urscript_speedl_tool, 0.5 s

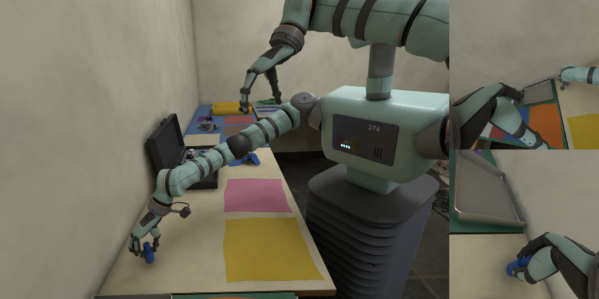R -232 496 495, 0 100 0, -83 0 -56, 18, tips 13 25 104, 19 53 106, 3 57 105. L 74 99 492, 0 100 0, 83 0 56, 81, tips 13 10 103, 18 -89 104, 3 -90 105. Base. Camera 548, -2 38 93, 100 4 0

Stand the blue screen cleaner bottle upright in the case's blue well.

speedl(in_tool([-0.085, -0.071, -0.128, -0.01, 0.00, 0.18]), a=5) # right
rq_move(245) # right
set_thumb([0.000, 0.000, 0.000]) # right
set_index([0.000, 0.000, 0.000]) # right
set_middle([0.000, 0.000, 0.000]) # right
speedl(in_tool([-0.001, 0.000, 0.000, 0.00, 0.00, 0.00]), a=5) # left
rq_move(0) # left
set_thumb([0.000, 0.000, 0.000]) # left
set_index([0.000, 0.000, 0.000]) # left
set_middle([0.000, 0.000, 0.000]) # left
set_base([0.000, 0.000, 0.000])
